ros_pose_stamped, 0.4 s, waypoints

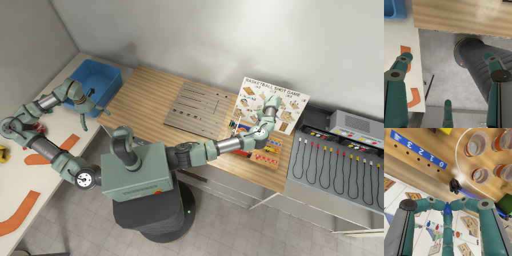R 252 -766 106, 0 2 -100, 57 82 1, 11, tips 0 -14 132, 11 6 132, -12 7 132. L 399 213 329, 0 0 -100, 0 -100 0, 142, tips 0 82 147, 71 -41 147, -71 -41 147. Base. Camera -309 -174 1277, 47 -11 -87, -23 -97 0
right_pose: {position: {x: 0.2521, y: -0.7662, z: 0.1061}, orientation: {x: -0.298, y: -0.954, z: -0.008, w: 0.003}}
right_gripper: {position: 0.0108}
right_thumb: {thumb_x: 0.0000, thumb_y: -0.0140, thumb_z: 0.1316}
right_index: {index_x: 0.0111, index_y: 0.0059, index_z: 0.1320}
right_middle: {middle_x: -0.0119, middle_y: 0.0065, middle_z: 0.1321}
left_pose: {position: {x: 0.3992, y: 0.2129, z: 0.3289}, orientation: {x: -1.000, y: 0.000, z: 0.001, w: 0.000}}
left_gripper: {position: 0.1421}
left_thumb: {thumb_x: 0.0000, thumb_y: 0.0820, thumb_z: 0.1466}
left_index: {index_x: 0.0711, index_y: -0.0411, index_z: 0.1465}
left_middle: {middle_x: -0.0711, middle_y: -0.0410, middle_z: 0.1465}
base: {forward: 0.0000, left: 0.0000, turn_left: 0.000}

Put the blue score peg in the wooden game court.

right_pose: {position: {x: 0.1923, y: -0.7868, z: 0.0578}, orientation: {x: -0.299, y: -0.954, z: -0.007, w: 0.000}}
right_gripper: {position: 0.0000}
right_thumb: {thumb_x: 0.0000, thumb_y: -0.0117, thumb_z: 0.1311}
right_index: {index_x: 0.0064, index_y: 0.0034, index_z: 0.1290}
right_middle: {middle_x: -0.0082, middle_y: 0.0049, middle_z: 0.1299}
left_pose: {position: {x: 0.3995, y: 0.2139, z: 0.3287}, orientation: {x: -1.000, y: 0.000, z: 0.000, w: 0.000}}
base: {forward: -0.0001, left: 0.0000, turn_left: -0.001}
